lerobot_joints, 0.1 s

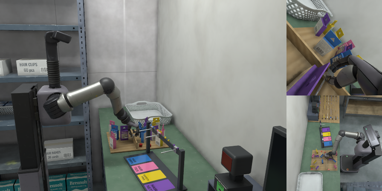R joints 116 1 38 99 -118 -43 115, 517 52 57, 0 0 -100, 100 1 0, 18, tips 13 24 104, 20 55 105, 6 55 106, -8 34 55. Torso joints 823. Base. Camera 254 -1393 721, 21 94 -26, 98 -22 1
{"j1.pos": 115.6, "j2.pos": 0.6, "j3.pos": 38.5, "j4.pos": 98.6, "j5.pos": -117.6, "j6.pos": -43.0, "j7.pos": 115.3, "grip.pos": 22, "thumb_x.pos": 12.6, "thumb_y.pos": 24.4, "thumb_z.pos": 104.1, "index_x.pos": 20.2, "index_y.pos": 54.8, "index_z.pos": 105.3, "middle_x.pos": 5.7, "middle_y.pos": 55.3, "middle_z.pos": 105.7, "ring_x.pos": -8.2, "ring_y.pos": 33.6, "ring_z.pos": 55.1, "t1.pos": 823.2, "forward.pos": 0.0, "left.pos": 0.0, "turn_left.pos": 0.0}

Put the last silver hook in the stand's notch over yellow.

{"j1.pos": 115.6, "j2.pos": 0.6, "j3.pos": 38.5, "j4.pos": 98.6, "j5.pos": -117.6, "j6.pos": -43.0, "j7.pos": 115.3, "grip.pos": 11, "thumb_x.pos": 12.6, "thumb_y.pos": 28.4, "thumb_z.pos": 104.1, "index_x.pos": 20.2, "index_y.pos": 49.8, "index_z.pos": 105.3, "middle_x.pos": 5.7, "middle_y.pos": 49.3, "middle_z.pos": 104.7, "ring_x.pos": -8.2, "ring_y.pos": 33.6, "ring_z.pos": 55.2, "t1.pos": 823.2, "forward.pos": 0.0, "left.pos": 0.0, "turn_left.pos": 0.0}
